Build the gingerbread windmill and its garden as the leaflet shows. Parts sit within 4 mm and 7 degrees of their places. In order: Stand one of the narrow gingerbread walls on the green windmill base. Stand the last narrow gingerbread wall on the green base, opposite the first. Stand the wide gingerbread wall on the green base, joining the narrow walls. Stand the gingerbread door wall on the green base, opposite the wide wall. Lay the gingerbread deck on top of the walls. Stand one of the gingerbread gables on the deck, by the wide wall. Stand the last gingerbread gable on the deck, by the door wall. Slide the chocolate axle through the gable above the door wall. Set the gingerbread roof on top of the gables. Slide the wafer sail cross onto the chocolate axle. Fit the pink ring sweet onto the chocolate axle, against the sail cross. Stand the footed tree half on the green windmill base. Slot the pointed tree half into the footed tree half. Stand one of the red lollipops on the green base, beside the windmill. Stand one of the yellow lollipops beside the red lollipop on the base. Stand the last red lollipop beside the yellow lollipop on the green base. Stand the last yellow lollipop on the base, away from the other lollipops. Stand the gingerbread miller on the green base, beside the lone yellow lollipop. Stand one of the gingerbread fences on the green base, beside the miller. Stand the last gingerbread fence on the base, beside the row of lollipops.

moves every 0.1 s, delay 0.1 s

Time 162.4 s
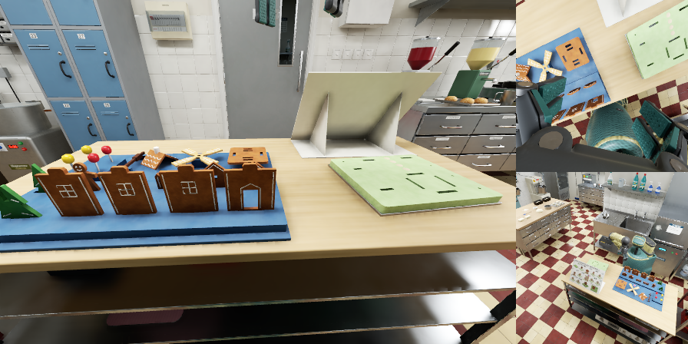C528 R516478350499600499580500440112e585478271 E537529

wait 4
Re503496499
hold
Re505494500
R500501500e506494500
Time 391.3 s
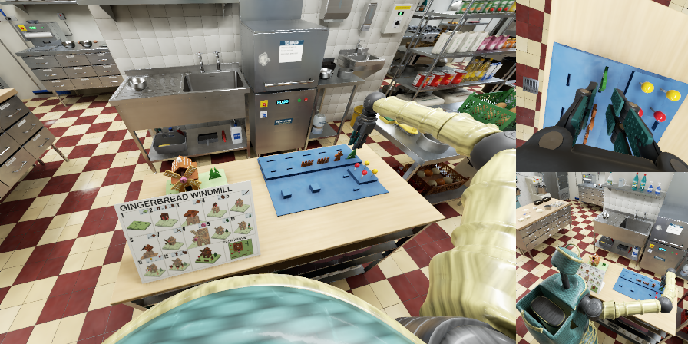C545 R630647452499600499523499403026e646569335 E492545

hold
hold
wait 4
R499506500
R499513500
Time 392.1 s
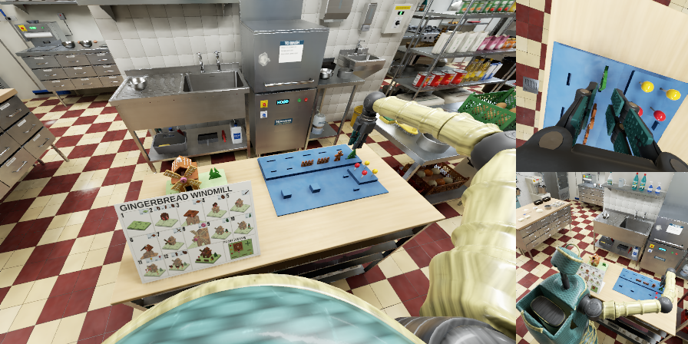C545 R630647452499600499523499403026e647569335 E492545

R499516500
R499515500
R500512499
R500508499501500500500
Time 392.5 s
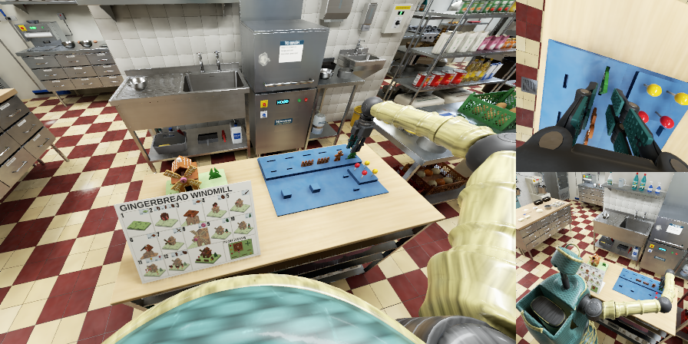C545 R630654452499600499523499403026e646571336 E492545

hold
hold
hold
R499500500500500500474
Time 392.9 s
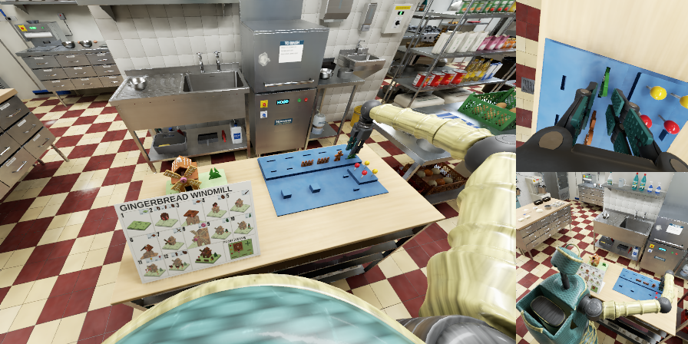C545 R630656452499600500523500403026e646572336 E492545

hold
hold
hold
hold
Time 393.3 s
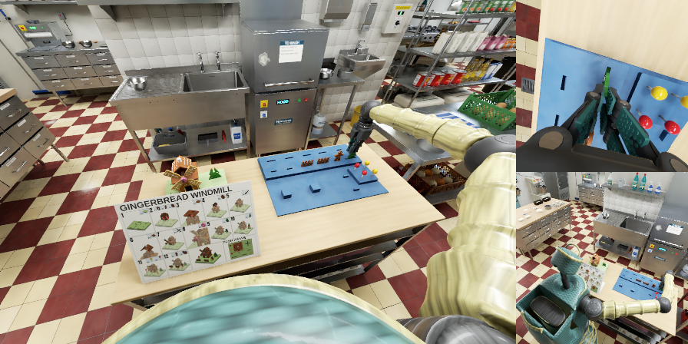C545 R630656452499600500523500403006e646572336 E492545

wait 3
R499495499
R499488499
R499482500
R499481500
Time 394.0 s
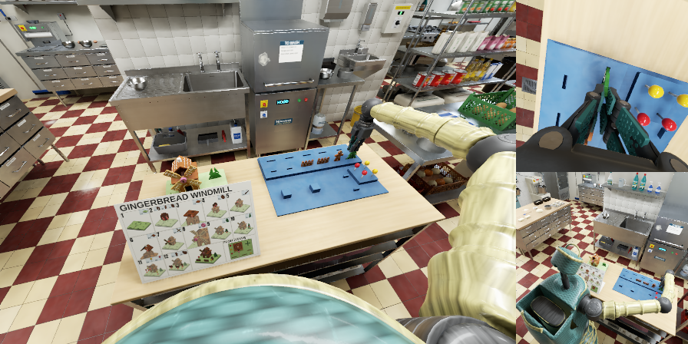C545 R630653452499600500523500403006e646571336 E492545

R499486500
R499494500
R499498500
hold
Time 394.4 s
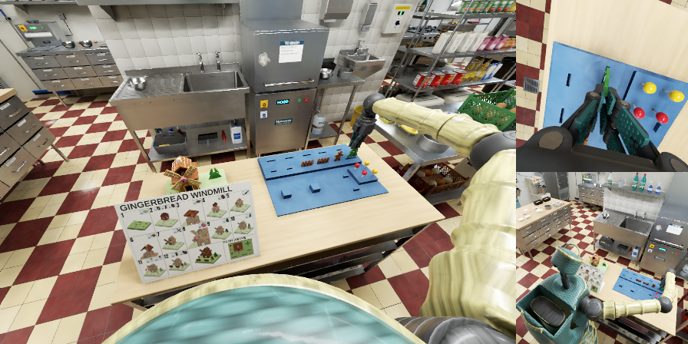C545 R630649452499600500523500403006e646569336 E492545

hold
R484494505500503500500
R469490511500507500500
R456488511500510499500
R450489506500511500500e487496511
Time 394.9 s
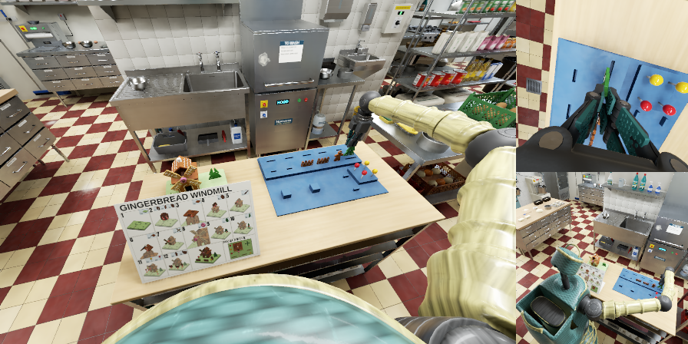C544 R623647455499600500518500402006e643568338 E492545

R448490501501511500500e489497510
R447493499500512500500e488497509
R448495497500512500500
R447496494500511501500
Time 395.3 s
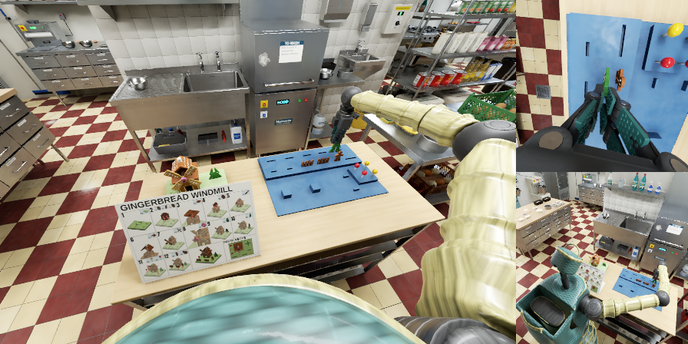C544 R602643456500600500500500400006e638566344 E492545

R447495491500511501500
R448494490500511500500
R448494490500512500500
R448495490500512500500
